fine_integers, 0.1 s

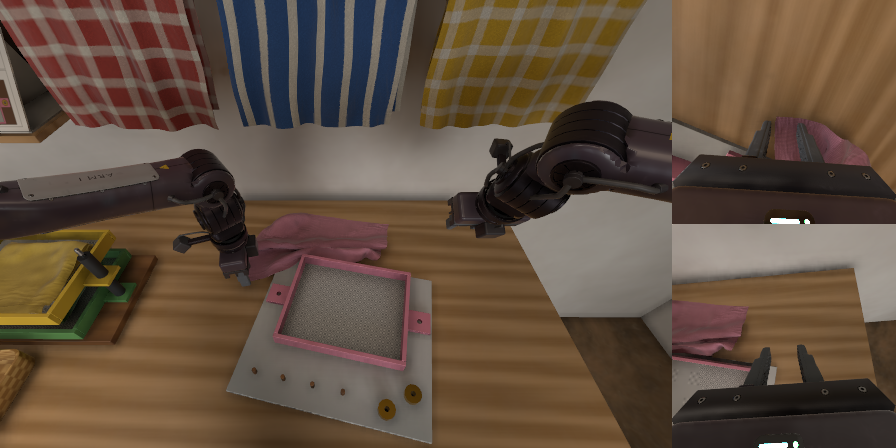R 529 -249 173, 50 0 -87, 0 -100 0, 36. L 514 208 21, 3 1 -100, 98 21 4, 35. Base. Head 0 47. Camera 136 -1 596, 68 0 -73, 0 -100 0
52892,-24914,17309,30353,56,8055,3620,51423,20846,2075,19629,24264,454,3514,0,0,0,-7,8198

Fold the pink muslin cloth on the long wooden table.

52901,-24898,17308,30354,67,8023,3620,51424,20819,1858,19637,24257,455,3514,-2,17,1,-5,8202
